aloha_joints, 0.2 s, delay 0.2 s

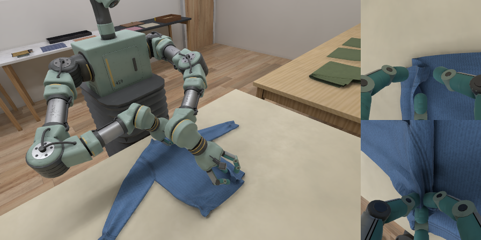R joints 69 34 -85 125 91 -67 -133, 376 20 34, 0 60 -80, -50 -69 -52, 3, tips 0 -8 147, 9 6 147, -8 6 148. L joints 92 -10 -115 53 100 -99 -153, 666 7 52, 46 41 -79, 36 -90 -26, 36, tips 0 26 146, 23 -13 146, -22 -13 146. Torso joints 281. Base. Camera 899 -369 601, -62 51 -59, 68 73 -8
[1.599, -0.171, -2.002, 0.933, 1.737, -1.727, -2.677, 0.25, 0.000, 0.026, 0.146, 0.023, -0.013, 0.146, -0.022, -0.013, 0.146, 1.205, 0.600, -1.482, 2.181, 1.582, -1.170, -2.317, 0.02, 0.000, -0.008, 0.147, 0.009, 0.006, 0.147, -0.008, 0.006, 0.148, 0.281, 0.000, 0.000, 0.000]

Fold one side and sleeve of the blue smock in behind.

[1.698, -0.050, -1.917, 1.086, 1.859, -1.720, -2.453, 0.25, 0.000, 0.026, 0.146, 0.022, -0.013, 0.147, -0.022, -0.013, 0.146, 1.205, 0.600, -1.482, 2.181, 1.582, -1.169, -2.317, 0.19, 0.000, 0.016, 0.132, -0.019, -0.011, 0.124, 0.022, -0.012, 0.123, 0.281, 0.000, 0.000, 0.000]
